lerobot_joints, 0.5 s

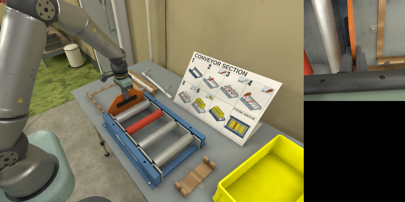R joints -8 32 16 109 -13 41 30, 498 169 120, 0 0 -100, -2 100 0, 6. Torso joints 537. Base. Camera 227 -476 657, 42 63 -65, 80 -60 -6
{"j1.pos": -7.6, "j2.pos": 31.8, "j3.pos": 15.8, "j4.pos": 109.0, "j5.pos": -12.5, "j6.pos": 41.0, "j7.pos": 29.6, "grip.pos": 5, "t1.pos": 537.2, "forward.pos": 0.0, "left.pos": 0.0, "turn_left.pos": 0.0}

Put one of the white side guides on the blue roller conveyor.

{"j1.pos": -7.4, "j2.pos": 30.7, "j3.pos": 16.1, "j4.pos": 108.9, "j5.pos": -12.1, "j6.pos": 42.2, "j7.pos": 29.2, "grip.pos": 22, "t1.pos": 537.2, "forward.pos": 0.0, "left.pos": -0.1, "turn_left.pos": 0.0}
